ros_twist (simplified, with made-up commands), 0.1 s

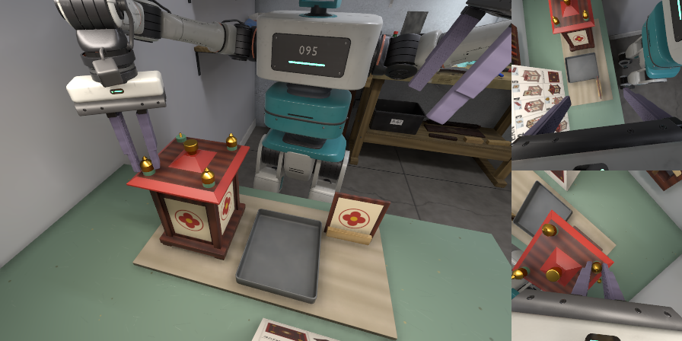R 567 -218 270, 0 0 -100, 62 -79 0, 25. L 387 246 409, 2 -31 -95, -100 -8 0, 128. Base. Camera 840 122 552, -73 -28 -62, -37 93 1

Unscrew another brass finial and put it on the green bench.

right_twist: {linear: {x: 0.003, y: 0.001, z: 0.001}, angular: {x: 0.03, y: 0.01, z: 2.23}}
right_gripper: {position: 0.019}
left_twist: {linear: {x: 0.000, y: 0.000, z: 0.000}, angular: {x: 0.00, y: 0.00, z: 0.00}}
left_gripper: {position: 0.128}
cmd_vel: {linear: {x: 0.000, y: 0.000}, angular: {z: 0.00}}
